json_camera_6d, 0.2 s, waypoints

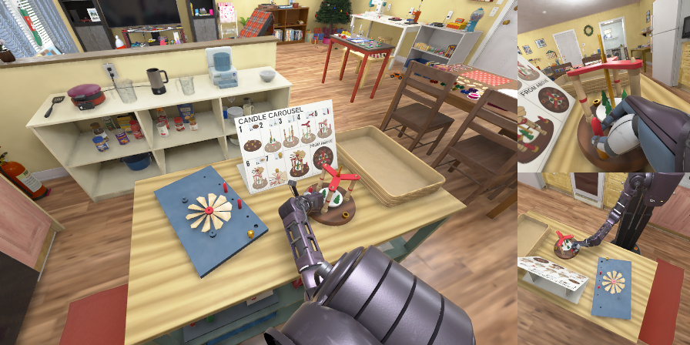R 197 80 811, 0 -12 99, 100 0 -1, 3, tips 14 28 104, 13 48 105, 5 38 53, -8 36 47, -18 35 43. Base. Head -43 44. Camera 690, 0 -72 -70
{"arm": {"position": [0.197, 0.080, 0.811], "rotation": [-0.004, -0.992, -0.124, 1.000, -0.004, -0.005], "gripper": 0.003, "thumb": [0.014, 0.028, 0.104], "index": [0.013, 0.048, 0.105], "middle": [0.005, 0.038, 0.053], "ring": [-0.008, 0.036, 0.047], "little": [-0.018, 0.035, 0.043]}, "base": [0.000, 0.000, 0.000], "head": [-0.756, 0.769]}

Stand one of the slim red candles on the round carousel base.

{"arm": {"position": [0.196, 0.090, 0.819], "rotation": [-0.005, -0.993, -0.119, 1.000, -0.004, -0.004], "gripper": 0.000, "thumb": [0.015, 0.052, 0.094], "index": [0.018, 0.024, 0.093], "middle": [0.005, 0.038, 0.053], "ring": [-0.009, 0.035, 0.047], "little": [-0.018, 0.034, 0.043]}, "base": [0.000, 0.000, 0.000], "head": [-0.756, 0.769]}
